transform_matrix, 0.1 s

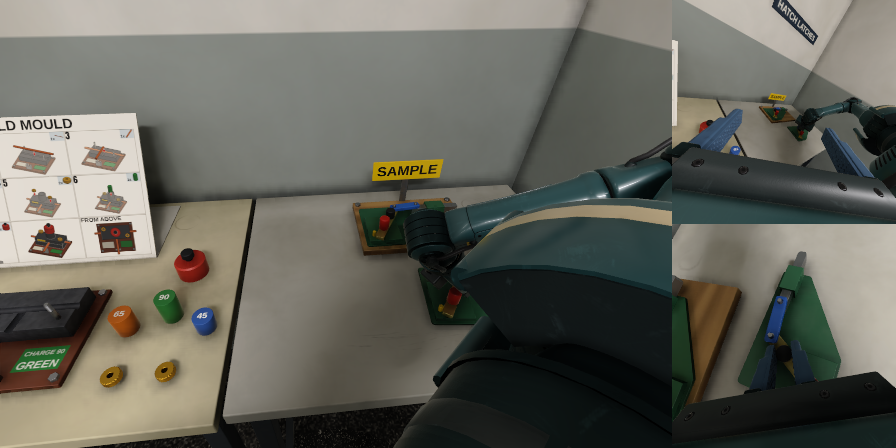R 217 -512 898, -13 -59 -80, -97 22 0, 20. L 395 60 1182, 13 -99 -7, -96 -15 24, 110. Base. Camera 89 -57 1367, 55 -54 -63, -70 -72 0
right matrix: -0.179 -0.975 -0.132 0.217 -0.776 0.222 -0.590 -0.512 0.605 -0.004 -0.796 0.898; gripper: 0.020
left matrix: 0.244 -0.960 0.134 0.395 -0.033 -0.146 -0.989 0.060 0.969 0.237 -0.067 1.182; gripper: 0.110
base: 0.000 0.000 0.000

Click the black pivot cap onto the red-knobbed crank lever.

right matrix: -0.175 -0.976 -0.133 0.217 -0.789 0.219 -0.574 -0.513 0.589 0.005 -0.808 0.888; gripper: 0.000
left matrix: 0.246 -0.960 0.133 0.396 -0.035 -0.146 -0.989 0.058 0.969 0.238 -0.070 1.182
